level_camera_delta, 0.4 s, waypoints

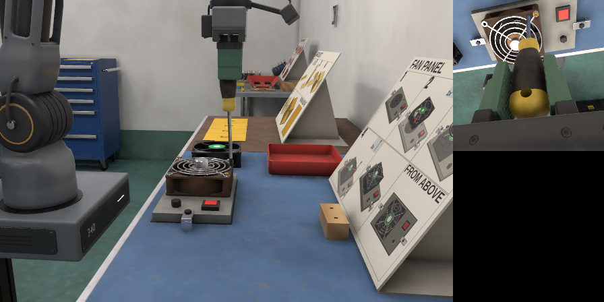R 7 47 735, 0 100 0, -7 0 -100, 31. Base. Camera 288, 0 25 97, 100 -1 0

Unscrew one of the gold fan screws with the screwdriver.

R494501489500500500490 B500500500
